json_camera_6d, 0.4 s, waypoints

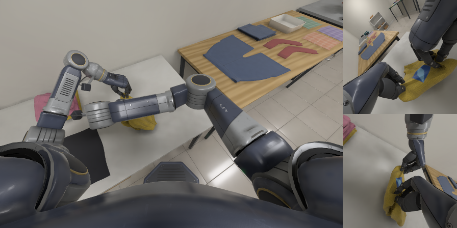R -217 9 551, 0 50 87, -7 -86 50, 0, tips 19 47 121, 27 58 126, 4 52 124, -13 49 121, -27 51 109. L -246 -100 614, -1 50 87, -98 17 -10, 0, tips 16 -37 125, 22 -53 126, 1 -50 127, -12 -47 121, -28 -49 109. Base. Head 0 60. Camera 1415, 1 -50 -87
{"right": {"position": [-0.217, 0.009, 0.551], "rotation": [-0.997, 0.061, -0.035, -0.071, -0.863, 0.500], "gripper": 0.000, "thumb": [0.019, 0.047, 0.121], "index": [0.027, 0.058, 0.126], "middle": [0.004, 0.052, 0.124], "ring": [-0.013, 0.049, 0.121], "little": [-0.027, 0.051, 0.109]}, "left": {"position": [-0.246, -0.100, 0.614], "rotation": [0.193, 0.851, -0.488, -0.981, 0.165, -0.101], "gripper": 0.000, "thumb": [0.016, -0.037, 0.125], "index": [0.022, -0.053, 0.126], "middle": [0.001, -0.050, 0.127], "ring": [-0.012, -0.047, 0.121], "little": [-0.028, -0.049, 0.109]}, "base": [0.000, 0.000, 0.000], "head": [-0.001, 1.048]}

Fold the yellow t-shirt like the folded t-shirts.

{"right": {"position": [-0.211, 0.005, 0.553], "rotation": [-0.998, 0.058, -0.041, -0.070, -0.861, 0.504], "gripper": 0.000, "thumb": [0.019, 0.071, 0.107], "index": [0.019, 0.036, 0.117], "middle": [0.004, 0.046, 0.121], "ring": [-0.013, 0.049, 0.121], "little": [-0.027, 0.051, 0.109]}, "left": {"position": [-0.239, -0.104, 0.617], "rotation": [0.193, 0.850, -0.490, -0.981, 0.163, -0.105], "gripper": 0.000, "thumb": [0.019, -0.073, 0.106], "index": [0.019, -0.029, 0.115], "middle": [0.005, -0.037, 0.119], "ring": [-0.012, -0.047, 0.122], "little": [-0.028, -0.049, 0.109]}, "base": [-0.012, 0.018, -0.002], "head": [0.000, 1.046]}
